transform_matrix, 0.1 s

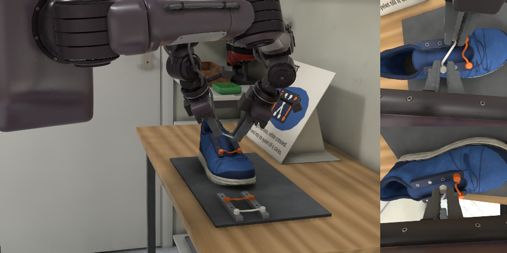R 577 15 124, -19 49 -85, -48 -80 -35, 10. L 537 52 133, 54 4 -84, -49 -80 -35, 10. Base. Camera -234 -967 474, 54 80 -25, 83 -56 1
right matrix: 0.856 -0.479 -0.195 0.577 -0.337 -0.803 0.491 0.015 -0.392 -0.355 -0.849 0.124; gripper: 0.010
left matrix: 0.688 -0.488 0.536 0.537 -0.601 -0.798 0.044 0.052 0.407 -0.352 -0.843 0.133; gripper: 0.010
base: 0.000 0.000 0.000

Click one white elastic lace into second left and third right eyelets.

right matrix: 0.856 -0.479 -0.195 0.578 -0.338 -0.803 0.490 0.016 -0.391 -0.354 -0.849 0.121; gripper: 0.000
left matrix: 0.691 -0.485 0.536 0.538 -0.598 -0.800 0.046 0.053 0.406 -0.352 -0.843 0.130; gripper: 0.000
